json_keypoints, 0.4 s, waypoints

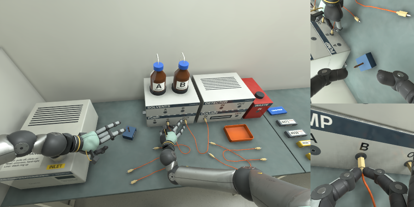R 600 -132 47, 92 -18 -35, -5 -94 34, 0, tips 0 -10 145, 23 85 142, 0 8 146, -23 87 140. L 456 164 183, 33 -59 -73, -36 64 -68, 40, tips 0 30 129, 23 -102 129, 0 -28 130, -23 -103 129. Base. Camera 130 -6 798, 66 -6 -75, -10 -100 0
{"right": {"points": [489.9, -110.2, 89.4, 600.6, -122.3, 43.4, 599.5, -141.1, 50.2], "thumb": [0.0, -9.5, 144.6], "index": [23.0, 85.2, 142.4], "middle": [0.0, 7.5, 146.5], "ring": [-23.0, 87.4, 140.4]}, "left": {"points": [415.8, 235.2, 271.4, 444.9, 183.3, 162.9, 466.7, 145.1, 203.6], "thumb": [0.0, 29.6, 128.6], "index": [23.0, -102.1, 129.0], "middle": [0.0, -28.0, 130.4], "ring": [-23.0, -102.6, 128.8]}, "base": [0.0, 0.0, 0.000]}

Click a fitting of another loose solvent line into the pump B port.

{"right": {"points": [509.0, -111.6, 94.3, 619.8, -123.8, 48.9, 618.7, -142.6, 55.7], "thumb": [0.0, 12.4, 132.6], "index": [23.0, 86.9, 141.0], "middle": [0.0, -26.1, 124.9], "ring": [-23.0, 79.8, 144.1]}, "left": {"points": [416.8, 235.2, 271.0, 445.8, 183.4, 162.4, 467.7, 145.0, 203.3], "thumb": [0.0, 30.2, 129.5], "index": [23.0, -101.6, 129.6], "middle": [0.0, -28.1, 130.3], "ring": [-23.0, -101.9, 129.5]}, "base": [-0.2, 0.0, 0.000]}
